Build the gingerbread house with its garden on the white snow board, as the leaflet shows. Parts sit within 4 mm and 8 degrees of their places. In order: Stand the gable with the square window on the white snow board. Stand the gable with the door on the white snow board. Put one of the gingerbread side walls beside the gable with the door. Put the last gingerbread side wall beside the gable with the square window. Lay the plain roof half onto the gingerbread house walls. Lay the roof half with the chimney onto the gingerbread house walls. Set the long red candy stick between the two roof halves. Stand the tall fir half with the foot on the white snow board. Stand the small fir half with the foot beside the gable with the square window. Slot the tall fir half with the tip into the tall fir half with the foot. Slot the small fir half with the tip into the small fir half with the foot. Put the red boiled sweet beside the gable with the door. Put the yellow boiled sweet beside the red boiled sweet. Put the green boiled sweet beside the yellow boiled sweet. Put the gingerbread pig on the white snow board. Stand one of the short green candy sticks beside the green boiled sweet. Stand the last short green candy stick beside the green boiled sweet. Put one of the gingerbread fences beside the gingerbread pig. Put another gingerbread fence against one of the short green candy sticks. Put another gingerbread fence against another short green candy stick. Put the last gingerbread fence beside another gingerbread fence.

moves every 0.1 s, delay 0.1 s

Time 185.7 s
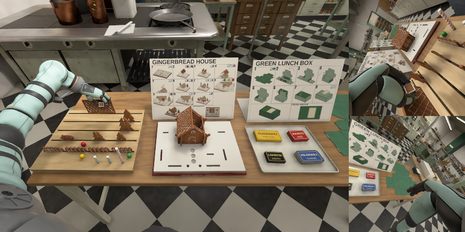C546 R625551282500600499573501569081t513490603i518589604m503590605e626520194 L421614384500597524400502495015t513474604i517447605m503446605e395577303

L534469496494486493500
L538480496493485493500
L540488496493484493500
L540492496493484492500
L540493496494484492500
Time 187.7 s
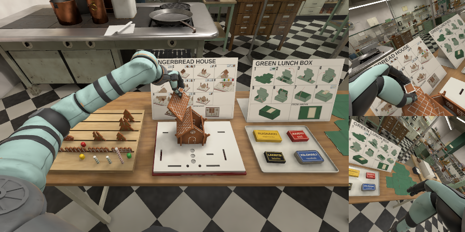C546 R625551282499600499573501569081t513490603i518589604m503590605e625520194 L509595375543590498479507402015t512474604i517447605m503446605e421580320

L534507495495485493500
L528517495495488494500
L521527496496491496500
L513532497498494498500
L505530498
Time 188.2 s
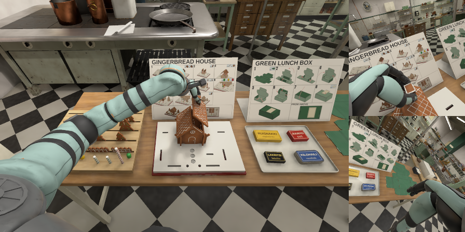C546 R625551282499600499573501569081t513490603i518589604m503590605e625520194 L523607374551586500500500400015t512474604i517447605m503446605e435589319

L500522498500499499500
L499512499
L498506499
hold
hold
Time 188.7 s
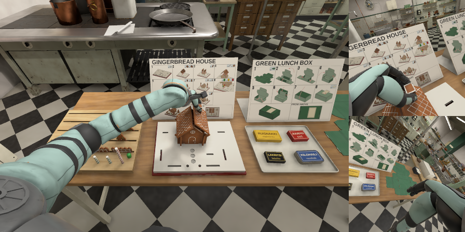C546 R625551282499600499573501569081t513490603i518589604m503590605e625520194 L523614373552586501501500400015t512474604i517447605m503446605e435593317

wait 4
L498498500
hold
hold
hold
L499500499
L499502499499500499500
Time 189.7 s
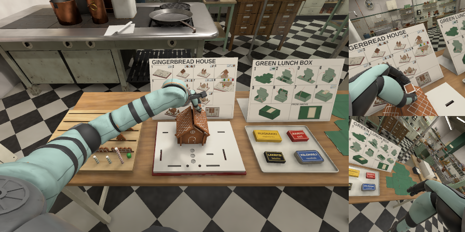C546 R625551282499600499573501569081t513490603i518589604m503590605e625520194 L523614374551586501501500400015t512474604i517447605m503446605e435593317

L499504499
L499504499499499499500
L499504499499499499500
L499504499
L499504499
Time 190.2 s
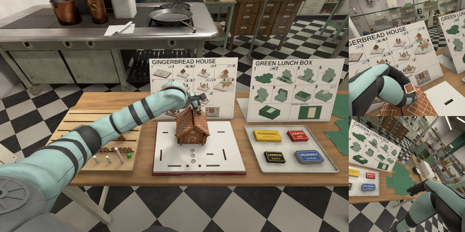C546 R625551282499600499573501569081t513490603i518589604m503590605e625520194 L523617374553585499502498400015t512474604i517447605m503446605e435594316

L499504499
L499504499
L499504499
L498502499
hold
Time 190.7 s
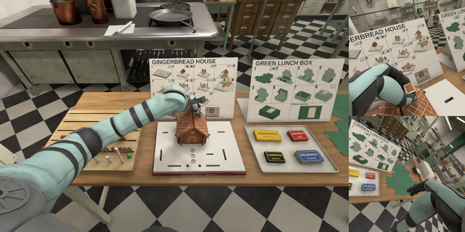C546 R625551282499600499573501569081t513490603i518589604m503590605e625520194 L523620373553585499502498400015t512474604i517447605m503446605e435595315

L499500500
hold
hold
Lt502486496i500510497
Lt501494498i500505498m500502499
Lt500501500i500499500m500499500
hold
Lt500501500i500498500m500498500
Lt500501500m500498500
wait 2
L499486499t500501500i500499500m500498500
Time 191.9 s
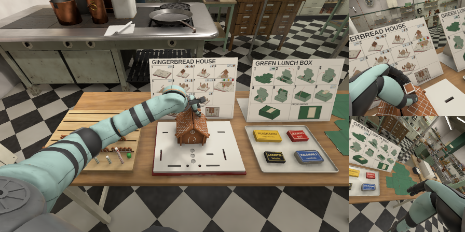C546 R625551282499600499573501569081t513490603i518589604m503590605e625520194 L523620374553585499502498400020t512477604i518445605m503444604e435595315

L497474499t500503500i500497500m500495501
L490473498499501498500t500503500m500497500
L480479496499503497500i500497500m500499500
L465491494499506495500
L452501493499508493500
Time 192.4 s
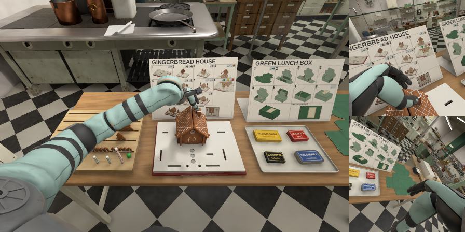C546 R625552282499600499573501569081t513490603i518589604m503590605e625520194 L517610372555583497499498400026t512480604i518441605m503441605e425592315

L447508492498508492500
L447513492498508491500
L447515491498508491500t501501500
L448515490498508492500
L449515489498507492500
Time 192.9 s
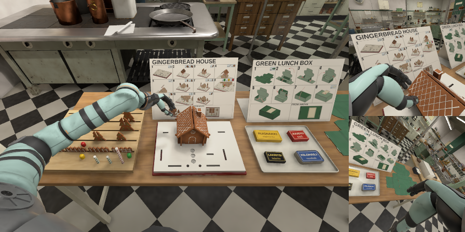C546 R625551282499600499573501569081t513490603i518589604m503590605e626520194 L490616367566574486483496402027t513480604i518441605m503441605e399589300

L449514488498506491500
L450514487499506491500
L451515485499505492500
L451516481498504492500
L453516478498503491500
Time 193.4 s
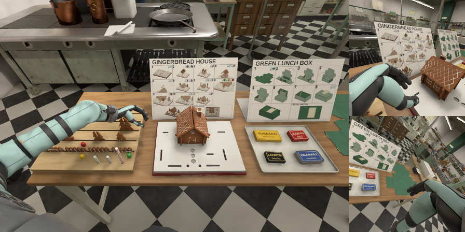C546 R625551282499600499573501569081t513490603i518589604m503590605e626520194 L462624360575562477472497404027t513481604i518441605m503441605e387590282

L458517472499501491500
L462517466499499491500
L468515460498495492500
L476514456498493492500
L488514463498494494500
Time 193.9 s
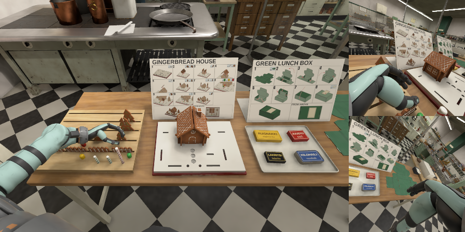C546 R625551282499600499573501569081t513490603i518589604m503590605e626520194 L441633343585549479476500403027t513481604i518441605m503441605e385597256

L499513473499496496500
L511512484
L519510492499500499500
L514505497
L505501499
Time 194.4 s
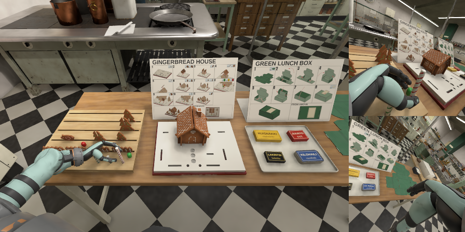C546 R625551282499600499573501569081t513490603i518589604m503590605e626520195 L444639332588544483482500402027t513481604i518441605m503441605e388602249

hold
hold
hold
hold
L500499500
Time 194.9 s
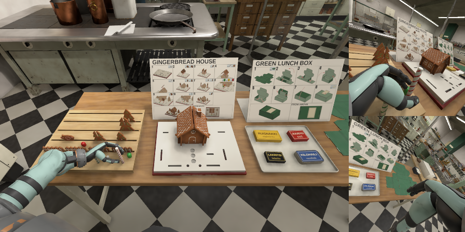C546 R625551282499600499573501569081t513490603i518589604m503590605e626520195 L445640332588544483481500402027t513481604i518441605m503441605e388602249

L501500500
hold
L500499500
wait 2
Lt500495500i500504500m500504500
hold
Lt500495500i500505500m500504500
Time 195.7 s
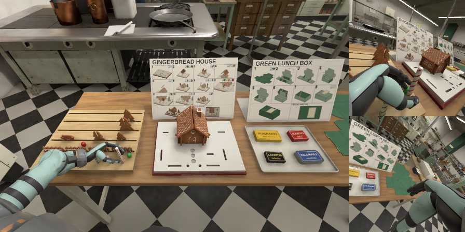C546 R625551282499600499573501569081t513490603i518589604m503590605e626520195 L445640333588544483481500402023t513478604i518443605m503443605e388602249

Lt500496500i500505500m500504500
Lt500496500i500505500m500504500
Lt500496500i500505500m500504500
Lt500496500i500505500m500504500
Lt499496500i500505500m500504500
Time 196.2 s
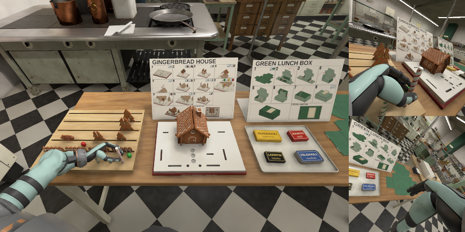C546 R625551282499600499573501569081t513490603i518589604m503590605e626520194 L445640333588544483481500402010t513472604i518450605m503449605e388602249

Lt499496500i500505500m500504500
Lt500501500i500500499m500504501
Lt500496499i500503499m500500499
Lt501491497i499505498m500501499
Lt501486495i499507497m500501498
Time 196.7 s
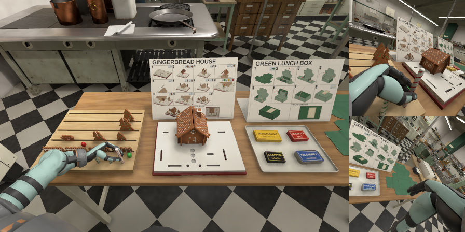C546 R625551282499600499573501569081t513490603i518589604m503590605e626520195 L445640333588544483481500402007t513472605i518453605m503452605e388602249

Lt501488496m500502499
Li500508497m500503498
hold
hold
Li499507498
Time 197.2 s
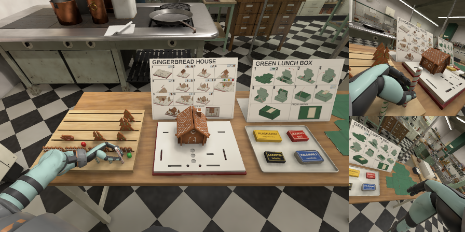C546 R625551282499600499573501569081t513490603i518589604m503590605e626520194 L445640332588544483481500402005t513470604i518453605m503452604e388602249

Lm501503499
hold
hold
hold
hold
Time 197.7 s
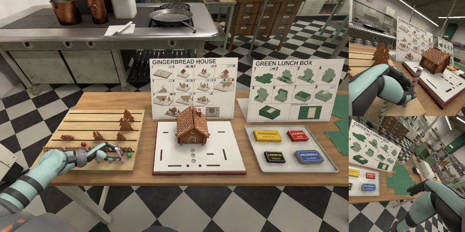C546 R625551282499600499573501569081t513490603i518589604m503590605e626520194 L445640333588544483481500402005t513469604i518453606m504451605e388602249

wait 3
L500488500
L501476500
L504472501502501501500
L508472503505504503500
L514476506508506506500
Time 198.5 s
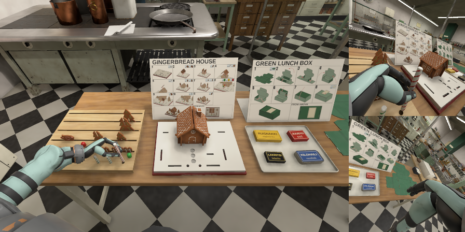C546 R625551282499600499573501569081t513490603i518589604m503590605e626520195 L446631333587546483480501402005t513469604i518453606m504451605e384596250

L519482509510508508500
L522487510510509508500
L523490510511509509500
L523491510512509510500
L522491510512510509500
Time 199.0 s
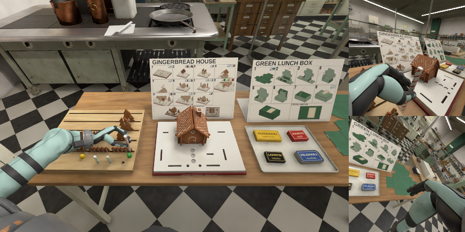C546 R625551282500600499573501569081t513490603i518589604m503590605e626520194 L457624338575563480463515408005t513469604i518453606m504451605e383593263

L522492510511510509500
L523492509511509509500
L523491509512509509500
L522491509512509509500
L522492509511509510500
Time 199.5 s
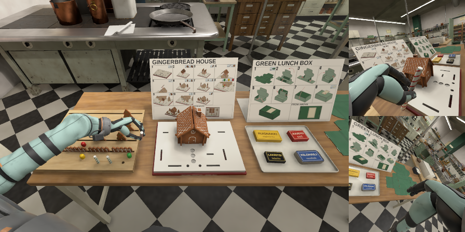C546 R625551282500600499573501569081t513490603i518589604m503590605e626520194 L469621344559579484443526422005t513469604i518453606m504451605e386592277

L523492508511509510500
L522491508512509509500
L522491508512509509500
L523492508511509509500
L523492508511510509500
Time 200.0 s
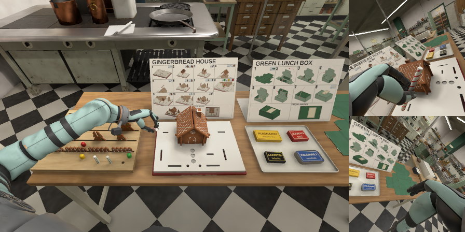C546 R625551282500600499573501569081t513490603i518589604m503590605e626520194 L482618349541591493426529439005t513469604i518453606m504451605e393590292

L522492508512510509500
L522492508512509509500
L523492508511509509500
L523492508511509509500
L522492508512509510500
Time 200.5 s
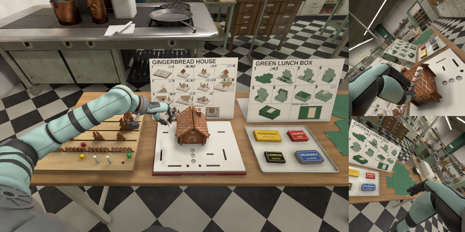C546 R625551282500600499573501569081t513490603i518589604m503590605e625520194 L494614355524597508412525461005t513469604i518453606m504451605e404589305

L522493507512509510500
L522493507511509509500
L522492508511510509500
L522493508512510509500
L522493507512509509500
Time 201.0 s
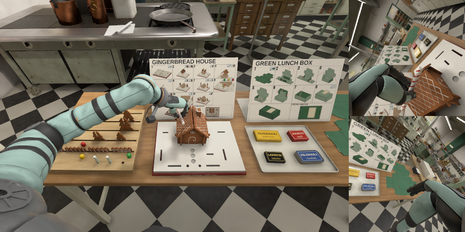C546 R625551282499600499573501569081t513490603i518589604m503590605e625520194 L506611361509596526403514482005t513469604i518453606m504451605e417586315

L520493507511508508500
L519495507510508508500
L514501504508507506500
L509506502505504504500
L504509501502502502500
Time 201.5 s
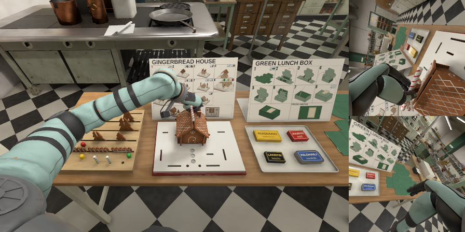C546 R625551282499600499573501569081t513490603i518589604m503590605e625520194 L516611365500591543400501498005t513469604i518453606m504451605e427584320

L500509500
L498505499
hold
hold
hold
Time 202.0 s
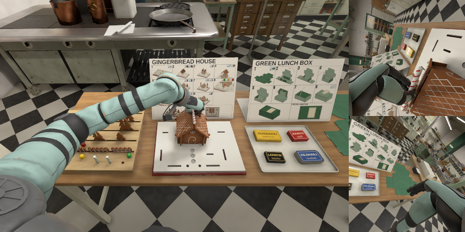C546 R625551282499600499573501569081t513490603i518589604m503590605e625520194 L517614366499590543400500499005t513469604i518453606m504451605e428586320

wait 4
L498500499501500500500
L498502499502499500500
L499503499502499500500
L499504498502500499500e501508495
L499504498502500499500
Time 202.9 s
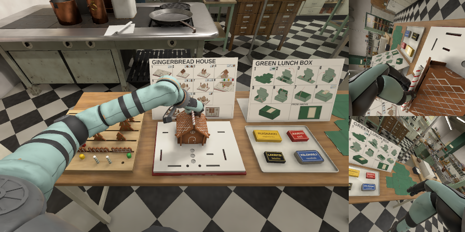C546 R625552282499600499573501569081t513490603i518589604m503590605e625520194 L516616366499589546400500499005t513469604i518453606m504451605e428588318

L499504499
L499504499
L499505499
Li500504499
hold
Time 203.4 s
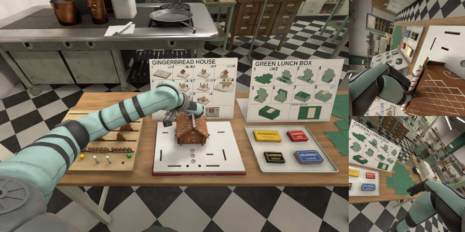C546 R625552282499600499573501569081t513490603i518589604m503590605e625520194 L517618366500588547400501499005t513469604i517452606m504451605e428590318

L498498500
Li500506498
Lt501491497
L499499500
hold
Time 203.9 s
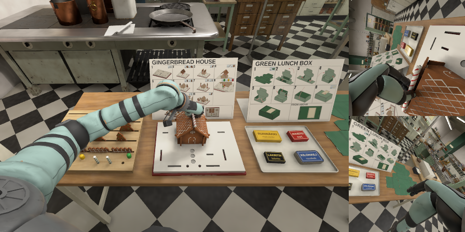C546 R625552282499600499573501569081t513490603i518589604m503590605e625520194 L517618366500588547400500498005t513469604i518452606m504451605e428589317

hold
Lt501495498i500503499m500502499
Lt501500500i500500501m500501500
Lt500501500i500499500m500499500
Lt500502500i500499500m500498500
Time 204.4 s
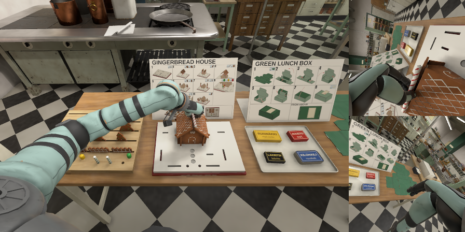C546 R625552282499600499573501569081t513490603i518589604m503590605e625520194 L517618366500588547400500498007t514470604i518450607m504451605e428589318

Lt500502500i500498499m500497500
Lt500502500i500497500m500497500
Lt500502500i500497500m500499500
Li500498500
Lt500500499m500501500
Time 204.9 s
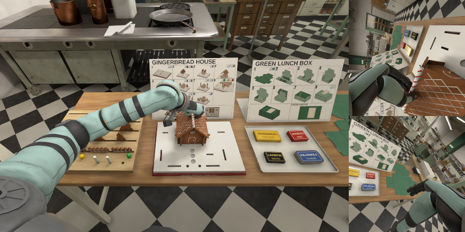C546 R625552282499600499573501569081t513490603i518589604m503590605e625520194 L517618366499588547400500498013t513473604i518447606m504448605e428590317

Lt499500500i500499499
Li500500499
Lm500499500
Lt500501500
L499494499t500504500i500497500m500496500
L499486499
L496482500500498500500
L492484501499496499500
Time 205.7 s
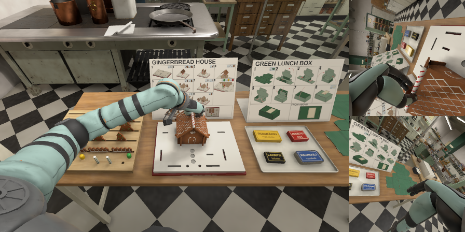C546 R625552282499600499573501569081t513490603i518589604m503590605e625520194 L516615366499588547400500498019t513476604i518445605m504445605e427587319

L485490501498492498500
L478497502497488497500
L474501503497486496500
L471503503497484495500
L470503503496483495500
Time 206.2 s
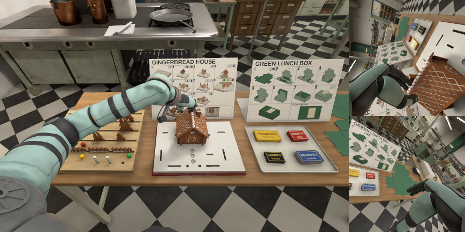C546 R625552282499600499573501569081t513490603i518589604m503590605e625520194 L506612367495591542403505478020t513477604i518444605m504444605e419588315

L471503503496483496500
L471503503497484496500
L471503503497484495500
L471503504496483496500
L471503503496483496500
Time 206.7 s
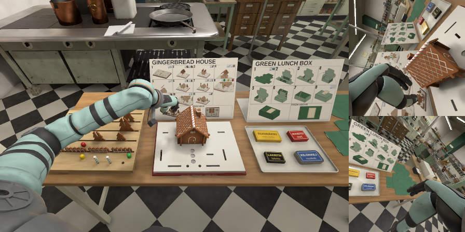C546 R625552282499600499573501569081t513490603i518589604m503590605e625520194 L490615369492594533416511447020t513477604i518444605m504444605e409589308

L470503503497484496500e487505487
L471503503497484496500
L471503503496483495500
L471503503496484495500
L471503503497484496500
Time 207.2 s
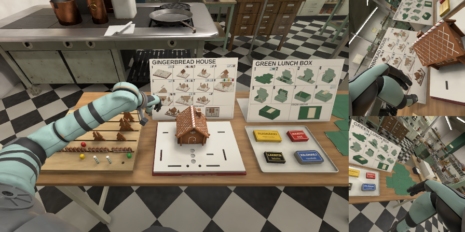C546 R625552282499600499573501569081t513490603i518589604m503590605e625520194 L474617370492597523438513423020t513477604i518444605m504444605e402590301

L471503503497483496500
L470503504497483496500
L470503504496484496500
L471503503496484496500
L471503503497483496500
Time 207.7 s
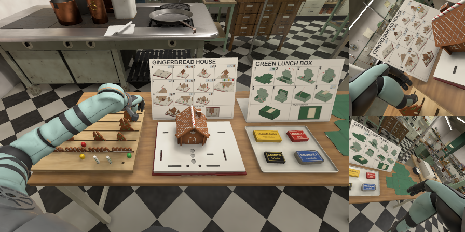C546 R625552282499600499573501569081t513490603i518589604m503590605e625520194 L458620373495599514466511407020t513477604i518444605m504444605e396590296

L471503503497483496500
L471503503496484496500
L475506502497487497500
L482510501498490498500
L489514500499494498500
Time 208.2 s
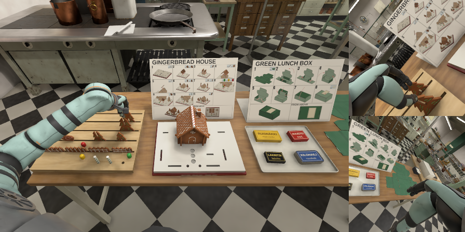C546 R625552282499600499573501569081t513490603i518589604m503590605e626520194 L443623374499600506495506400020t513477604i518444605m504444605e394591292

L495517500
L499518499
L501519499
L500519499
L500519499
